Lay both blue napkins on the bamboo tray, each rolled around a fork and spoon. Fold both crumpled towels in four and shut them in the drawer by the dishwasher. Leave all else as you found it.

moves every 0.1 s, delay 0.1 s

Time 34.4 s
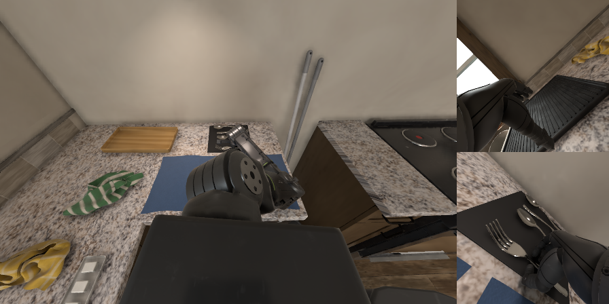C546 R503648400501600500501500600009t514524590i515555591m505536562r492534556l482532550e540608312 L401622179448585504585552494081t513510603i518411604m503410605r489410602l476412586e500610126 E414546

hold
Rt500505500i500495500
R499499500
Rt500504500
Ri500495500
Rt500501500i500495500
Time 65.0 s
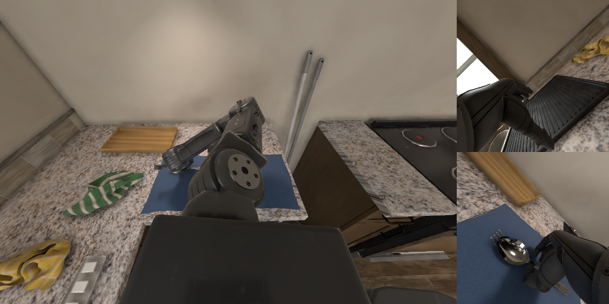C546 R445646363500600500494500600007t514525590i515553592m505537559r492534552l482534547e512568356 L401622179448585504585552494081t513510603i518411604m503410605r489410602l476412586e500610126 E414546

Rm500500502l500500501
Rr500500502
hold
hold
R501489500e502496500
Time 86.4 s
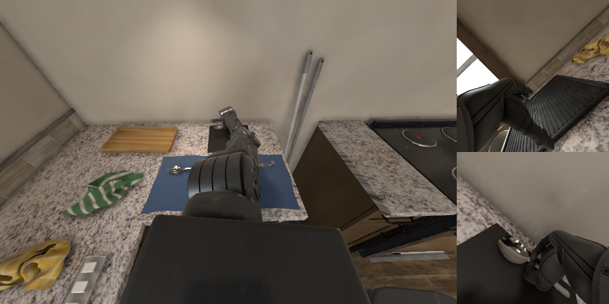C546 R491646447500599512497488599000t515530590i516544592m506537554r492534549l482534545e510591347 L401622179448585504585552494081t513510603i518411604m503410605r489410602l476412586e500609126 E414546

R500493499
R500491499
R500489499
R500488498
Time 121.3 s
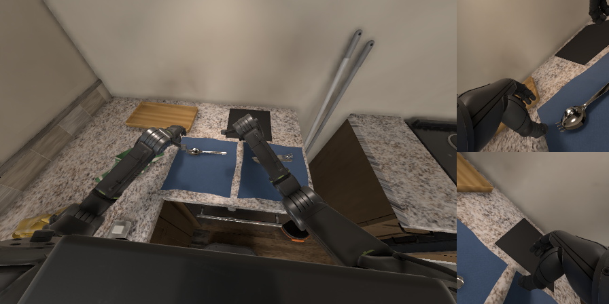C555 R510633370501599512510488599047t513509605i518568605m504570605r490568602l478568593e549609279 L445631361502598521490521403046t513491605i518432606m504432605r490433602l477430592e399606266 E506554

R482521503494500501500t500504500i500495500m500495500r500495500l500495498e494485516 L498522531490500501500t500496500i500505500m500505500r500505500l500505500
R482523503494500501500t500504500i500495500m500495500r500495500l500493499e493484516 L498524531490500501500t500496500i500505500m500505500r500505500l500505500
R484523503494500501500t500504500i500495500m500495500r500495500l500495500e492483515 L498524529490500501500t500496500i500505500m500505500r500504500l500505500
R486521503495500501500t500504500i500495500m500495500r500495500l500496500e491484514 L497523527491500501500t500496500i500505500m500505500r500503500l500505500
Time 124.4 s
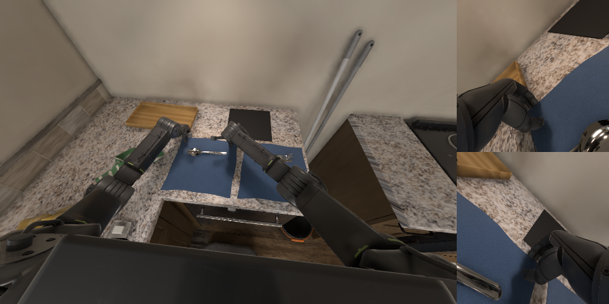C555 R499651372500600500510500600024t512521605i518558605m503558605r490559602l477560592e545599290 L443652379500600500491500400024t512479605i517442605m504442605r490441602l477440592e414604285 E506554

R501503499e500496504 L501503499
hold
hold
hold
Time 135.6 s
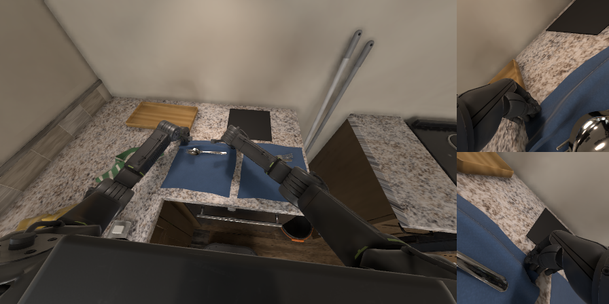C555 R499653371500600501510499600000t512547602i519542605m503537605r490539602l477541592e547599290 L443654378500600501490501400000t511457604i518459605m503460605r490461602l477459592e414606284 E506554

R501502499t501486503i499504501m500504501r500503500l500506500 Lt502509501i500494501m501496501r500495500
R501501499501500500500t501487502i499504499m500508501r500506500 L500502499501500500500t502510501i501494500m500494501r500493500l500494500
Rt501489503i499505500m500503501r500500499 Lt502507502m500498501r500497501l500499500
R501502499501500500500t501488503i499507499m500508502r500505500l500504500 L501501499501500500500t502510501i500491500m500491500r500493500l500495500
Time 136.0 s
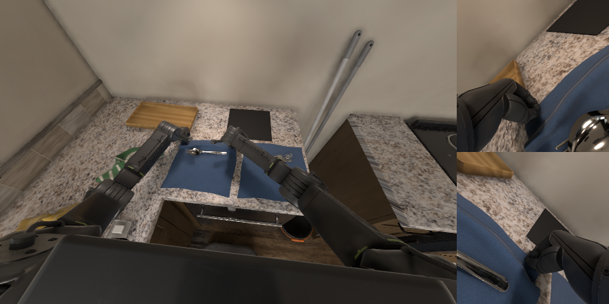C555 R499653371500600502510498599000t512543601i519544606m503539603r490545602l477546592e547599290 L443654378500600502490502400000t511464604i518456605m503456605r490455602l477452592e414606284 E506554

R501502499501500500500t500489503i499505499m500507502r500501500l500501500 L501502499501500500500t501507501i500492501m500494501r500498500l500499500
R501502499t500484503i499509498m500511502r500507500l500506500 Lt501513501i499489500m501488500r500493500l500494500
R501501499501500500500t500486503i498507499m500508502r500501500l500502500 L501501498501500500500i499493501m501492501r500497500l500497500
R501501499501500500500t500484503i498510499m500509501r500506500l500506500 L501502498501500500500t501518501i499488500m501487500r500492500l500493500
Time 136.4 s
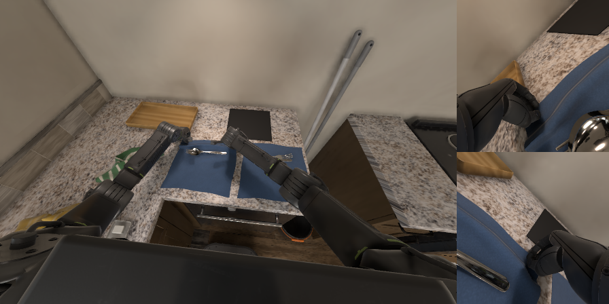C555 R499654371500600503510497599000t513537602i518551603m503544604r490549602l476550592e547600289 L443654378500600503490503401008t512468603i517447605m504448604r490449602l477448592e413606283 E506554

R501502499501500500500t500483502i499509501m500515501r500508500l500508500 Lt501523500i500491500m500489500r500489500l500489500
R501502499501500500500t500476501i501511502m500518501r500513500l500514500 L500502498501500500500t501525499i501492500r500488500l499488500
Rt500474501i501507502m500516501r500509500l500512500 Lt501522499l500491500
R501502498t500476500m500507500r500508500 Lt500516499i500499500
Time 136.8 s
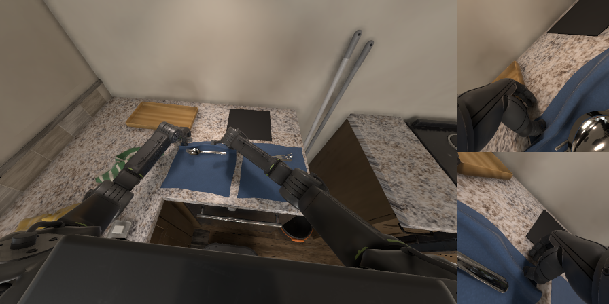C555 R499653371500600504510496599028t513522604i517563605m503561605r490559602l476561592e547600289 L443654378500600504490504401040t514489603i517436605m504436605r490437602l476436592e413606283 E506554

Rt500482499 L501503499t500509500
Rt500488499m500499500 Lt499503501
Rt500494500 Lt499499501
Rt500498501 Lt499496501
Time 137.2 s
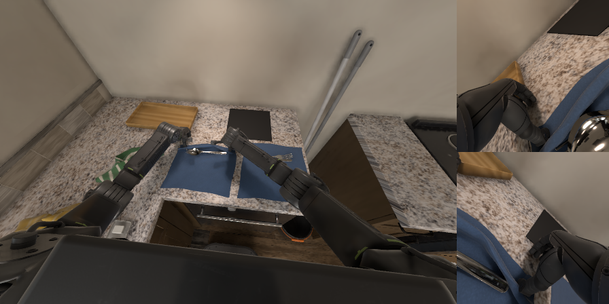C555 R499653371500600504510496599049t513504603i517565605m503565605r490565602l476566592e547600289 L443654378500600504490504401050t513498603i517435605m504435605r490435602l477434592e413606283 E506554

R501501499t500501501 L500502498t499494501
R501502499t500503501 Lt500492501
Rt500504501 Lt500491500
Rt500506501 Lt500490500
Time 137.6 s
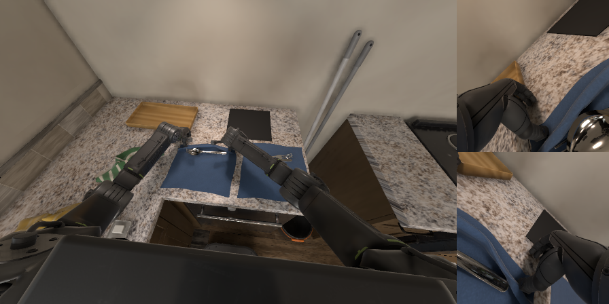C555 R499653371500600504510496599047t513505604i517565605m503565605r490565602l476566592e547600289 L443653378500600504490504401046t513494604i517435605m504435605r490435602l477434592e413606283 E506554

Rt500508501 Lt500490500
Rt500509500 Lt500491500
Rt500510500 Lt500493500
Rt500509500 Lt500494500
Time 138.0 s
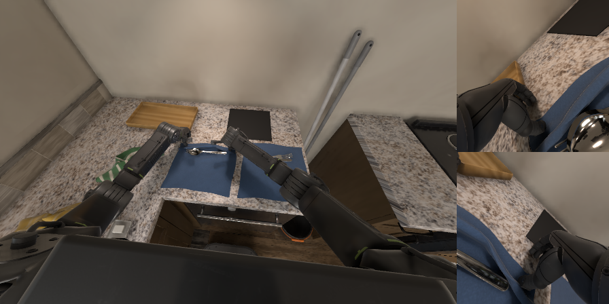C555 R499653371500600504510496599043t512509605i517565605m503565605r490565602l476566592e548600290 L443653378500600504490504401037t513485604i517435605m504435605r490435602l477434592e413606283 E506554

Rt500508500 Lt500496500
Lt500498500
Rt501505499
Lt500500501
Rr500497500l501497500 L501502501t500501501i500499501r500502500l500502500
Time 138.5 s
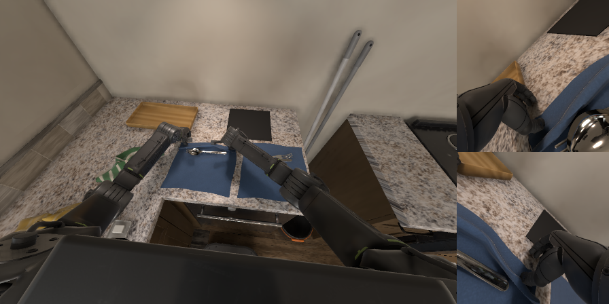C555 R499653371500600504510496599036t512517604i517565605m503565605r490565602l476566592e548600290 L443653378500600504490504401034t512482604i517435605m504435605r490435602l477434592e413606283 E506554

R501502502501500499500t501506500i500497500m500498500r500495500l501495500 L501502502501500500500t501496500i500502500m500501500r500505500l500505500
R501502504502500499500t501513498i500492499m500496499r500495500 L501503504t501487497i500507499m500503499
R501502506t502524493i500486497m500493498l500497500 L501502505502500500500t503475493i500514498m500507499r500504500
R501501506502500500500t502523492i500486497m500492498r500497500l500497500 L501502505t502477493i500513498m500507499r500503500l500502500
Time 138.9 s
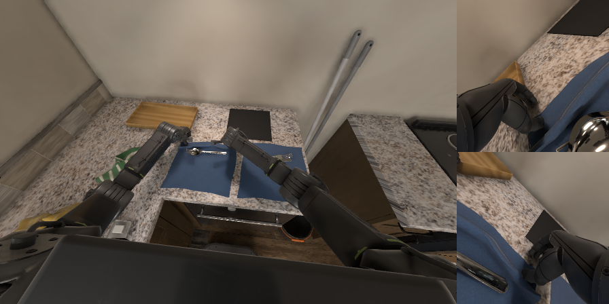C555 R499653372500600505510495599023t513525603i517560605m503562605r490560602l477562592e547600290 L443654379501600505490505401025t513475603i517440605m504437604r490440602l477438592e414606283 E506554

R501500505502500500500t502518493i500489497m500492498r500496500l500496500 L501500505502500500500t503478491i500513497m500509499r500504500l500504500
R502498504502500500500t501511495i500492498m500493499r500495500l500495500 L501499504502500500500t501491497i500508498m500507499r500505500l500506500
R502499503502500500500t498480507i500507503m500501502r500499500l500499500 L501499503502500500500t498521507i500493502m499500501r500501500l500501500
R502500504502500500500t498481508i500505503m500501503r500499500l500499500 L501499504502500500500t498520507i500495502m499499502r500501500l500501500
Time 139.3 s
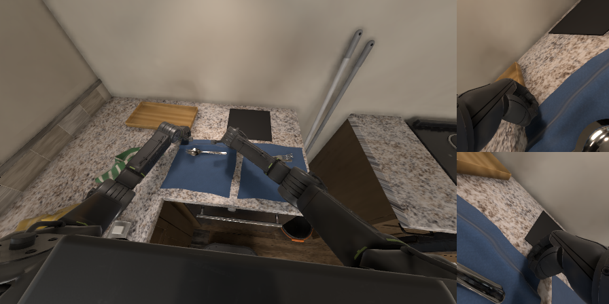C555 R500654373501600507510493599000t514543597i517550603m503553603r490556602l477557592e546599289 L444654380501600507490507401000t515456597i517450603m504447603r490444602l477443592e414606283 E506554

R501501505m500502502 L502500505t498518506i500496502
R502503505502500500500t499494503i500500501m500498501r500497500l500498500 L502502505502500500500t499506503i500501501m500502501r500503500l500503500
R502503505t500503500i500496499m500498499r500494500l500494500 L502503505t500498500i500502499m500500499r500505500l500505500
R502503505t502513495i500491497m500496498r500494500l500494500 L501503505t501486496i500507498m500503499r500505500l500505500
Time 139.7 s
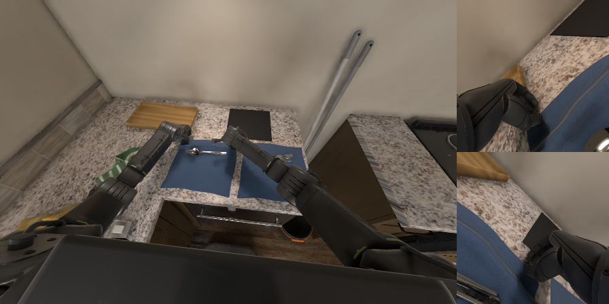C555 R500653376500600509510491599013t513528604i517554606m503554605r490554602l477556592e545598291 L444653383501600509490509401015t513473604i517446606m503446605r490446602l477444592e415606285 E506554

R502503506501500500500t503524490i500487495m500494497r500495500l500495500 L501503506501500500500t503475490i500513496m501506498r500504500l500504500
R501501506t503520491i500489496m500494498 L501501506t504471485i499516494m501509497
R501499502502500500500t502513494 Lt503480489r500502500l500502500
Rt502508496i499493498r500499500l500499500 L501500500501500500500t500515506i500497502m500498503r500499500l500499500
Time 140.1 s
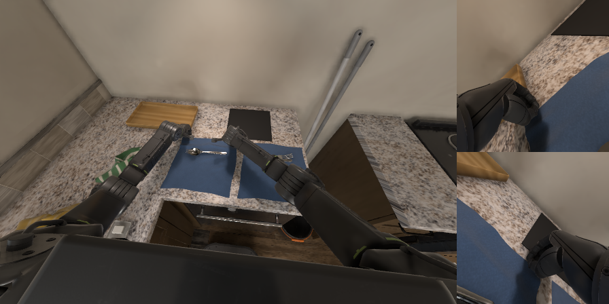C555 R500654377500600510510490599000t513542599i518547603m503548603r490548602l477550592e544597290 L444654384501600510490510401000t513456599i517452604m504452603r490450602l477448592e417606285 E506554

R501500498t499485506i500503502m500503503r500503500l500503500 Lm499496503r500498500
Rt499485505 L501500499
Rm500503502 Lt500510503i501498501
Rt500490502 Lt500510502
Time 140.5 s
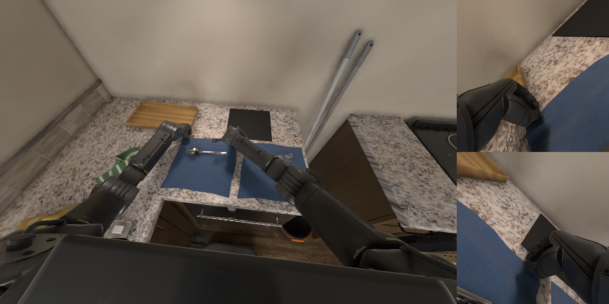C555 R500654378500599511510489599002t513535602i518550605m503550605r490551602l477553592e544598291 L444654385501599511490511401004t513465603i517450605m503449606r490449602l477447592e417606286 E506554

Rt500490503 Lt500510502m501500500
Rt500490503 Lt500511502
R501500498498500500500t500489503 L500500497499500500500t500511502
R501497497497500500500t500488503i500502500m500501500r500501500l500501500 L500498496497500500500t500512502i500499500m500499500r500499500l500498500
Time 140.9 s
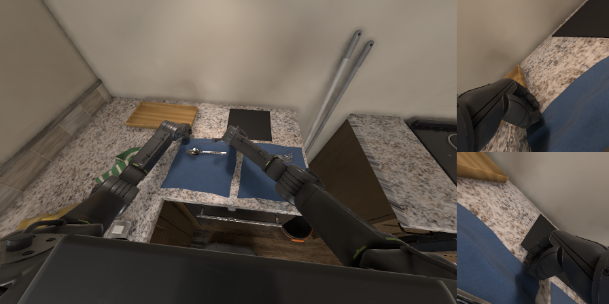C555 R500653378500599511510489599006t513532603i518550605m503551605r490551602l477553592e544597291 L444653385501599511490511401008t513469604i518449606m504449606r490449602l477447592e417606286 E506554

R501497495496500500500t500487502e503494506 L500497494496500500500t500511502
R500497493496500500500e505494505 L500497492496500501500t500510502i500498500m499498500r500498500
R500497490496500500500t500489500i500504500m500504500r500504500l500504500e506495504 L500497489496500501500t500509500i500496499m500496499r500496500l500496500
R500498488496500500500t500495500i500501500m500502500r500502500l500501500e506497502 L500498487t500504500i500498500m500499500r500498500l500499500
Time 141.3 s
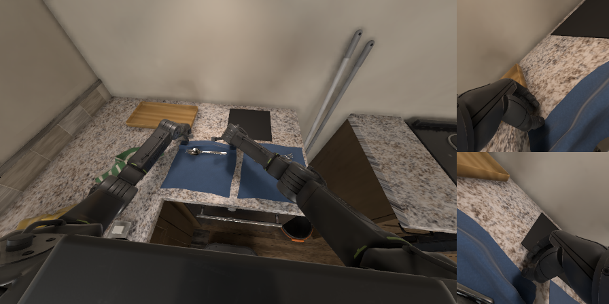C555 R500653376501600507510493599019t513521605i518552605m503552605r489552602l477554592e545596291 L444653382501600507490507401020t513480606i518448606m503447606r490447602l477445592e416605286 E506554

R501498487t500497499i500506500m500507500r500507500l500506500e507499502 L500498487497500500500t500507499i500494500m500494500r500494500l500494500
R500498488497500500500t500505499i500502500m500502500r500502500l500502500e505501500 L499498487497500500500t500497499i500497500m500497500r500497500l500497500
R500499489t500500499i500507500m500507500r500507500l500507500e504502499 L499498489t500500499i500493500m500492500r500493500l500492500
R500499490498500500500t500502500i500502500m500502500r500502500l500502500 L500499490498500500500t500496500i500497500m500498500r500498500l500498500
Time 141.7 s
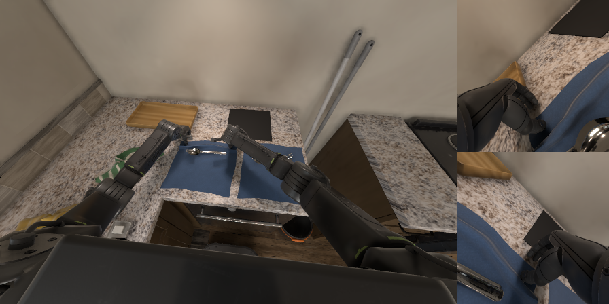C555 R499652372501600503510497599026t513518605i518557605m503557605r489558602l476559592e548596292 L443652379500600503490503401029t513484605i518443605m503442605r490442602l477440592e414605284 E506554

R501500492t500496500i500506500m500506500r500506500l500506500 L501499493t500502500i500494500m500495500r500495500l500495499
R500500494499500501500 L501500495m500497500
R501502497 L501502497
R501503498 L501504498
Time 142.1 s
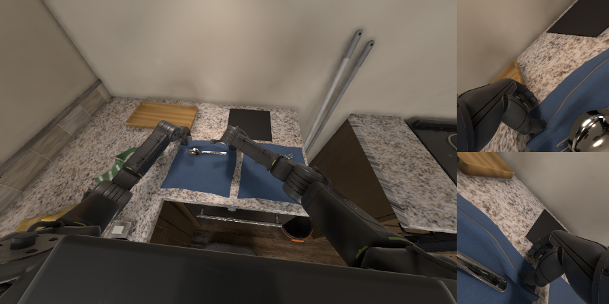C555 R499652370500600502510498600034t512516605i518563606m503563605r489563603l476565592e549597291 L443652377500600502490502400035t513484605i518437605m503437605r490437602l477435591e413606282 E506554

R501503499
hold
hold
hold
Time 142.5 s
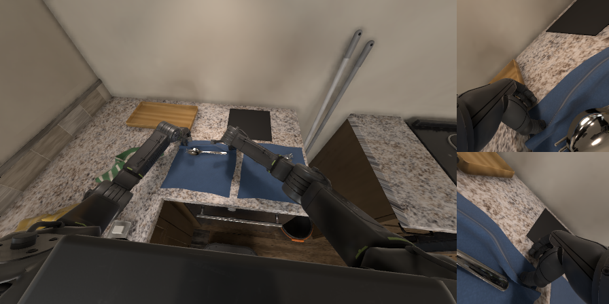C555 R499653370500600501510499600036t512515604i518563606m503564605r489564603l476565592e549597291 L443653377500600502490502400036t513485604i518436605m503437605r490436602l477435591e413606283 E506554

R501501499 L500501499
R501502499 L500502499
L500503499
R501503499 Lt500501500
L501503499
hold
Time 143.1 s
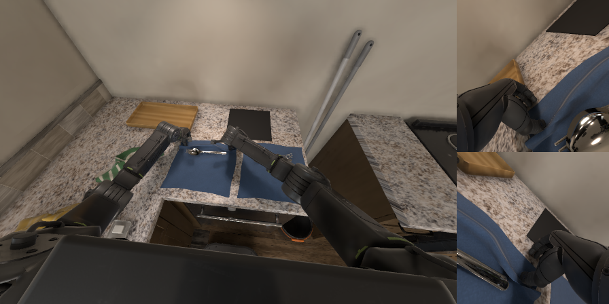C555 R499653371500600501510499600035t512516604i518563606m503564605r489564603l476565592e548597292 L443654377501600502490502400036t513484604i518436605m503437605r490436602l477435591e413606283 E506554

Rt501499500
R501503499 L500504499
hold
Lt500502501
Rt501499501 L500503499
R501504499
Lt501502500
Rt502498501 Lt501503500
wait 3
R501504499499500499500t502497500 L500504499499500500500
R501503499 L500504499498500501500
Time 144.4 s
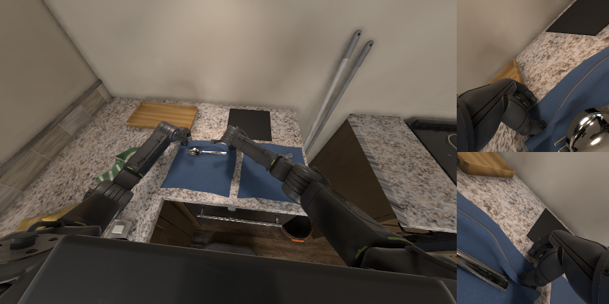C555 R499653371500600501510499600035t512516605i518563606m503564605r489564603l476565592e548597292 L443653377500600502490502401036t512484604i518436605m503437605r490436602l477435591e413606284 E506554

R501503500498501500500 Lt501503501
L501503499498500501500
hold
R501503499i499501500 Li499500500
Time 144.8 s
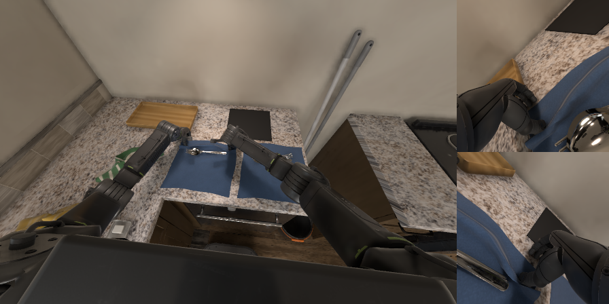C555 R499653371500600499510501599037t514514605i518563605m503563605r489564603l476565592e547597292 L443654377500600500490500400036t513485605i518436605m504437605r490436602l477435591e413606284 E506554

Rm500501500 L500504499t500503500
R501504499t500501500 Lt500502500m500499500
hold
Rt500501500i500502500 L500503499
R502503499 Lt500501500
Rt499501500
Lt501500500
Rt499502500
Rm500501501 Li500500501m500499501
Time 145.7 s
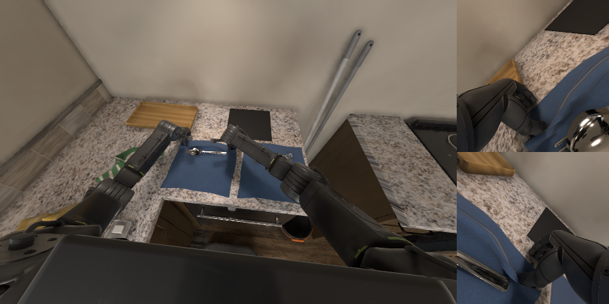C555 R499653371500600499510501599037t513514605i517564605m503564605r489564603l476565592e547597292 L443653377500600499490499401038t513487605i517437605m503436605r490436602l477435591e414606285 E506554

Ri500502501 Lt500499500
Rt499502500
hold
L500504499t500499500
Rt500499500
L500504499500499500500
R501503499501500499500 L500503499501499500500m499499500
Li501499500
Rt500501500i500499500m500499500r500498500l501499500 Lt500498500i501501500m500501500r500501500l500501500
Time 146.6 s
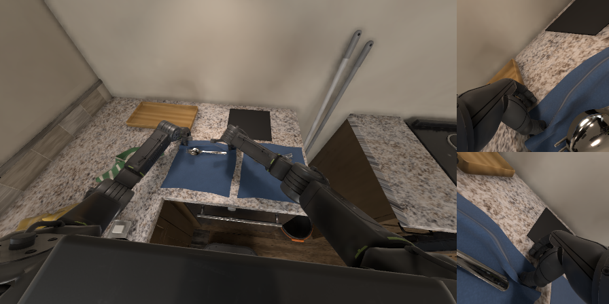C555 R499653371500600500510500599036t512515605i517563606m503564605r489564603l476565592e548597292 L443653377500600500491500400037t513486605i517437606m503436606r490436602l477435591e414606284 E506554

R502503500500500500500t501505499i500497499r500493500l501494500 Lt500495499i500504499r500506500l500506500
R502502501t501511498i500493499m500496499 L500502500t501488498i500508498m501504499r500507500l500507500
Rt502523494i500488497m500494498 L500502501t502477494i499514497m500507498
R502502501t503527491i500485496m500492498l500498500 L500502502501500500500t503468488i499517495m500510497r500503500l500503500
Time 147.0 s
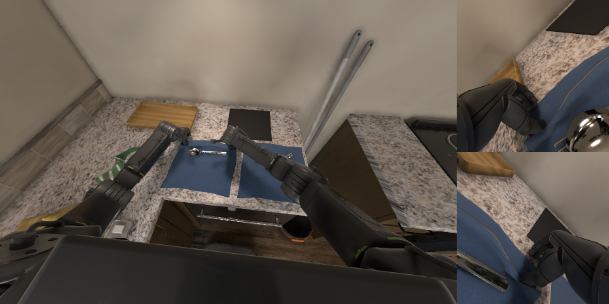C555 R499653371500600500510500600030t513519604i517561605m503562605r489559603l477561592e548597292 L443654377500600500491500400031t513482604i518440605m503437605r490441602l477439591e414606284 E506554

R501502501501500500500t502523491i500486496m500492498r500497500l500497500 Lt503472488i499516495m500510498r500503500l500503500
Ri500490498m500493499r500496500l500495500 L501501501t501486494i500510497m500508499r500505500l500505500
R501500500t501507498m500494500r500495500l500494500 Lt501496499i500507498r500506500l500506500
R501501501t500502500i499494499m500497500r500495500 L501501501t499519508i501493503m500496503r500499500l500499500
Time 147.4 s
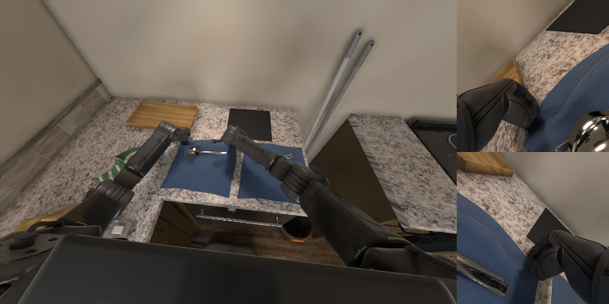C555 R499654371500600501510499600000t514542597i518550603m503553603r489555603l477557592e548597291 L443654377500600501491501400000t514457597i517452602m503448602r490445602l477444591e414606283 E506554

R502502502t500499502i499495499m500498501r500495500l500496500 L501502502501500500500m500496503
R502502502t500496503i500497500r500496500l500496500 L501502502t499514505i500494502m500497502r500499500l500499500
R502502502501500500500t500494503i500499501m500500501r500497500 L501503502t499508503i500496502r500501500
Rt500496502m500500501r500497500l500497500 Lt499505502m500500501r500502500l500501500
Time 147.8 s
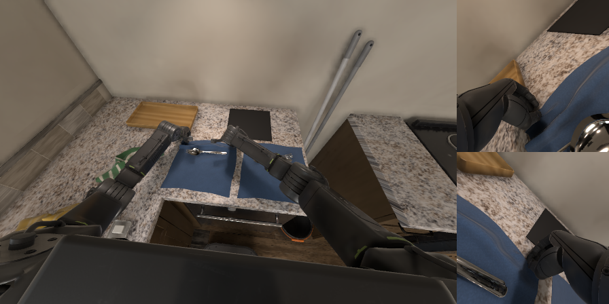C555 R499654372500600501510499600000t513540599i517546603m503549603r489549603l477551592e547596292 L443654379500600502491502400009t513469603i518448605m503447605r490445602l477444591e414606284 E506554

R501503502t499489504i500506502m500502502r500503500l500503500 L501504502t500501501i500499500r500505500l500505500
R501500500t500489504i500508503m500503502 L500500500t501488496i500507498m500505499r500505500l500505500
Rt500488504i500508503 Lt503477490i499513495m500508497
Rt500489503i500507502m500503502 Lt503474486i499515494m500508496
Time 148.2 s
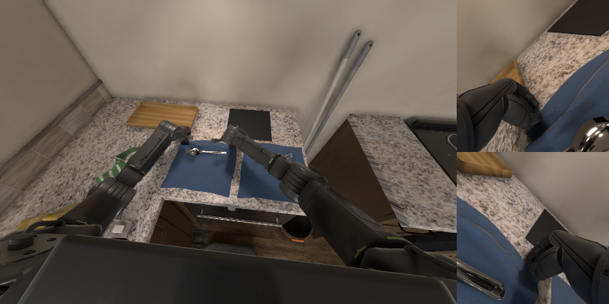C555 R499654373500600502510498599002t513534602i517548604m503550604r489550603l477552592e546596293 L443654380500600502491502400008t513469603i518448605m503448605r490450603l476448591e415606286 E506554

R501502498t500490502m500500501 L501499499t502482490m500506497r500502500l500502500
Rt500490503i501504501m500499500
Rt500491502m500499499 Lt500516506i501497502m500495503r500497500l500497500
Ri500499500
